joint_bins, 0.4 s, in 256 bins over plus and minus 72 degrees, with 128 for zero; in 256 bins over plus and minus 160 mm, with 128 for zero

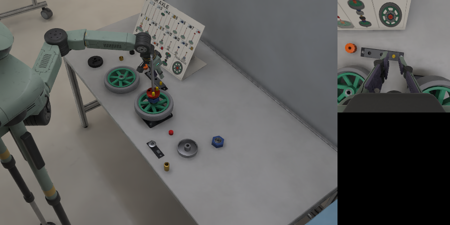R joints -38 95 92 95 100 73 133, 842 -102 92, 34 -7 -94, -20 -98 0, 24. Torso joints 607. Base. Camera -209 -959 1334, 53 40 -75, 60 -80 0

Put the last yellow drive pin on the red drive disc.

128 127 130 128 129 127 128 52 128 128 128 128
